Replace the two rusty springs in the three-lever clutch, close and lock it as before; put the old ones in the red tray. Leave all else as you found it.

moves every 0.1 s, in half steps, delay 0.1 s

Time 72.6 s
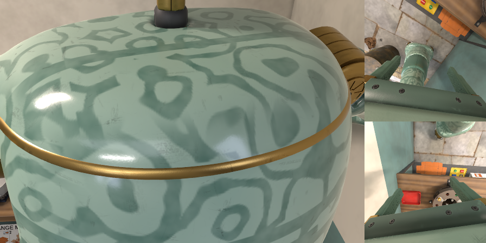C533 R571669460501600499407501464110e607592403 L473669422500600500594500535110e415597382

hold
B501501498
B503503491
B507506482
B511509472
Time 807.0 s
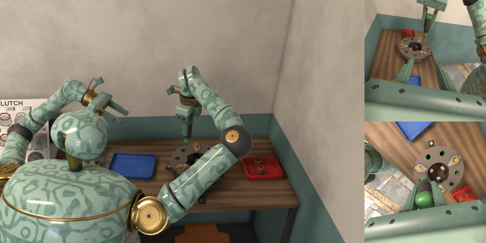C533 R507684511497600500553501585029e540647448 L448677524587542476474500404053e344698526

R498502501500614500500
R500502500501614502500
R500502500503614501500
R497502499502614499500
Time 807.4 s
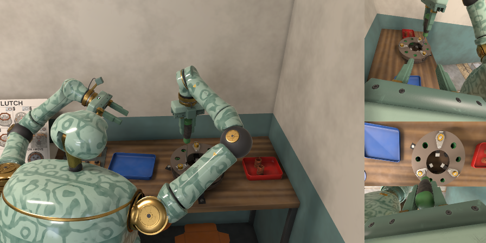C533 R507684511499600501600501510029e540648449 L448677524587542476474500404053e344698526

R498502501500614500500
R498502501501614502500
R500502500503614501500
R500502500503614501500
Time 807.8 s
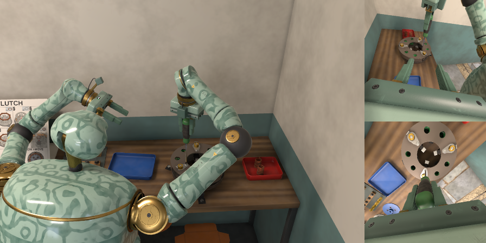C533 R507684511502600500575499434029e540649451 L448677524587542476474500404053e344698526

R500502500500614500500
R501502502500614500500
R500500500502604499500e501506504
R500496500502556499500
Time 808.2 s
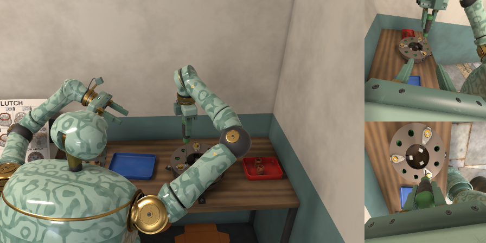C533 R507684511502600498514498401029e540650452 L448677524587542476474500403053e344698526

R500490500502498499500
R499490498502444499500
R501494496503410501500
R501498496501396502500
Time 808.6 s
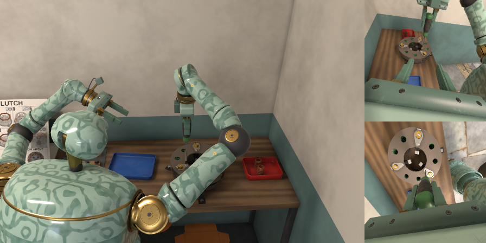C533 R507683512502600499507499400029e540649452 L448677524587542476474500404053e344698527

R501498497500394500500
R500498500500392500500
R500498500500392500500
R500498500502392499500
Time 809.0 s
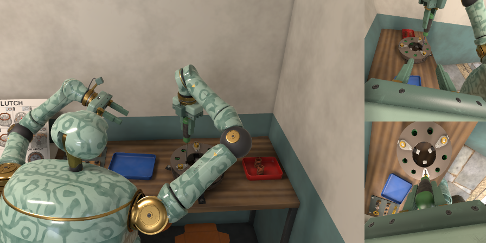C533 R507683511501600501574500433029e540648450 L448677524587542476474500404053e344698527

R499500498502392499500
R499498498500390500500
R500498500500392500500
R498498501500392500500
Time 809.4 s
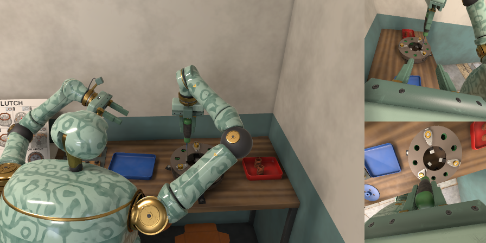C533 R508683511499600502600501505029e540648449 L448677524587542476474500404053e344698527

R498500501500392500500
R497498499500392500500
R499498498500392500500
R500500500500390500500
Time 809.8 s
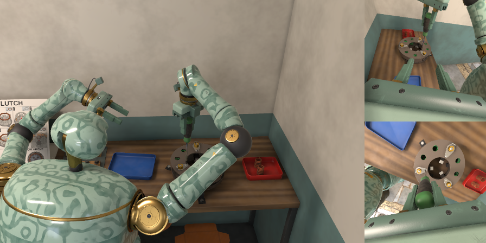C533 R507683512497600501567501574029e540647449 L448677524587542476474500404053e344698527

R498500501500398500500
R497500499500436500500
R499502496500476500500
R501502491
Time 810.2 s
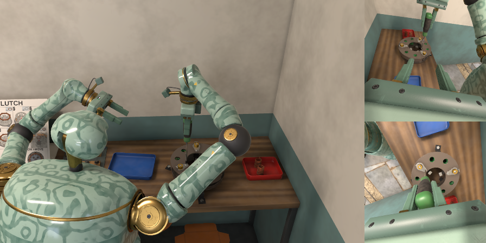C533 R507684512497600499507501600029e539646449 L448677524587542476474500404053e344698527

R501500489
R501500489
R501500491
R499502498
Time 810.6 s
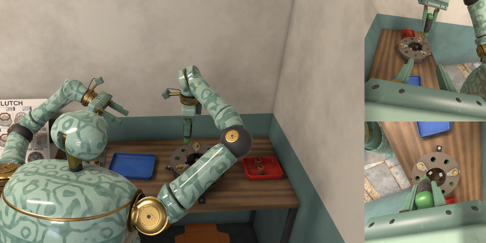C533 R507684511496600500505500600029e540647448 L448677524587542476474500404053e344698527

R499504504e498506513
Re499508515
R499502503
hold
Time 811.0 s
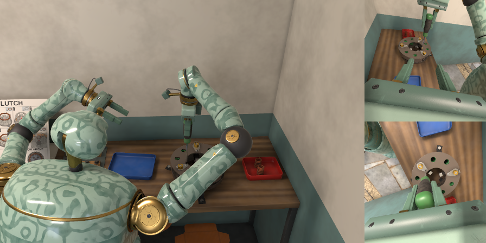C533 R507684511497600499505501600029e540648449 L448677524587542476474500403053e344698527

hold
R499502498500548500500
R499502498500598500500
R499502498500620500500
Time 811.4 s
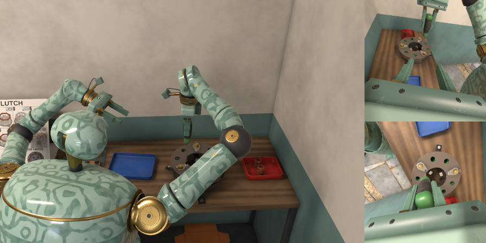C533 R507684511497600499517501599029e540648449 L448677524587542476474500404053e344698527

R500502500500624500500
R498502501500624500500
R498502501500624500500
R500502500503624501500
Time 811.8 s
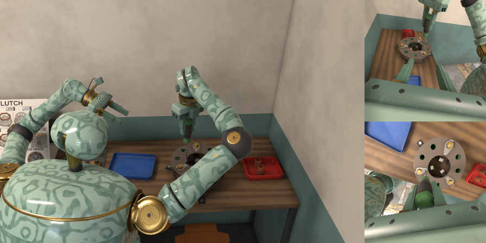C533 R507684511498600501586501550029e541650450 L448677524587542476474500404053e344698527

R500502500503624501500
R500502500501624502500
R498502501500624500500
R498502501500624500500
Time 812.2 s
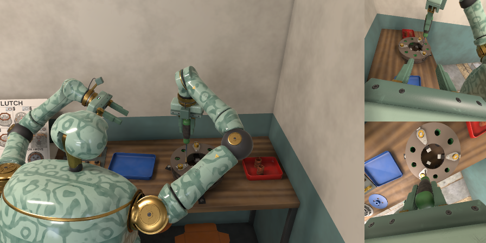C533 R507684511501600501594500465029e541651451 L448677524587542476474500404053e344698527

R500502500503618501500
R500502500503588501500
R500504500501556502500
R500504500501540502500
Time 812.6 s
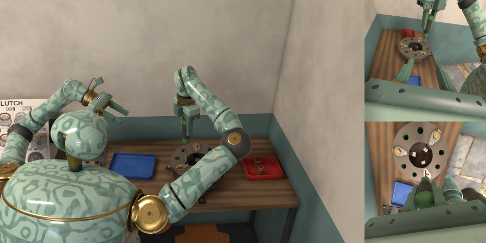C533 R507684511502600500542499409029e541652453 L448677524587542476474500404053e344698527

R500504500500536500500
R500504500500534500500
R500504500500534500500
R500504500501526502500
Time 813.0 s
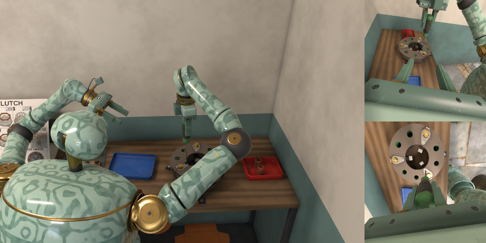C533 R507684511503600499518498402029e541653454 L448677524587542476474500404053e344698527

R500504500501518502500
R500500500500496500500
hold
hold
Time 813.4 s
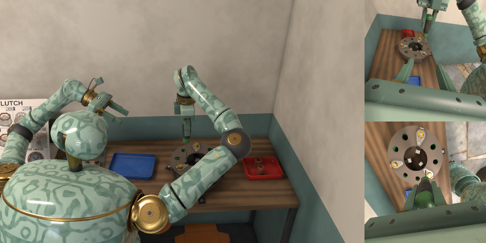C533 R507684511502600499508499400029e541653454 L448677524587542476474500404053e344698527

hold
hold
R499498498500492500500
R500494500500486500500
R504482499500488500500
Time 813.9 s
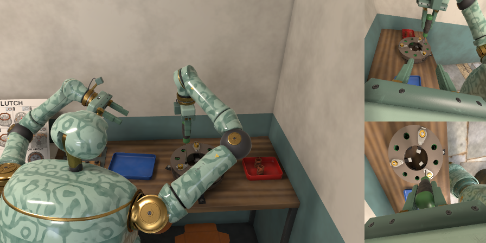C533 R507684511502600499512498401029e541653454 L448677524587542476474500404053e344698527

R513470500500494500500
R545462502501494502500
R579464504499488504500
R601476505499482504500
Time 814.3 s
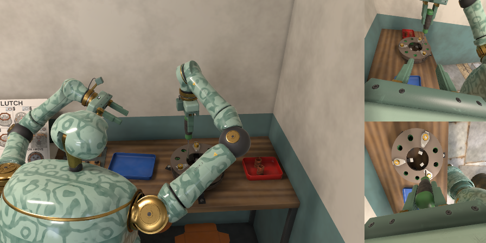C533 R511679512502600499519498402029e540650452 L448677524587542476474500404053e344698527

R601492505501478502500
R578510506503480497500
R550522505502486493500
R523518501502494493500
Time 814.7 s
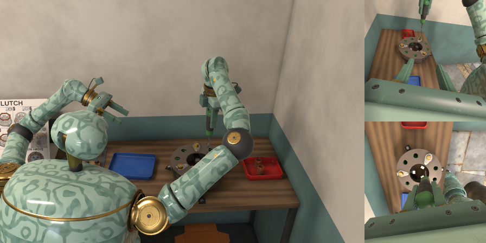C533 R532678514500600499534499406029e542650447 L448677524587542476474500403053e344698527

hold
hold
hold
hold
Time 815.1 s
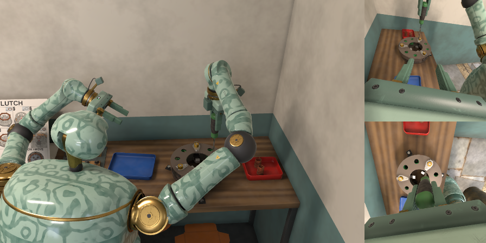C533 R533680514502600500535499406029e543650447 L448677524587542476474500404053e344698527

hold
hold
R498498501
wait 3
R503506495499478503500
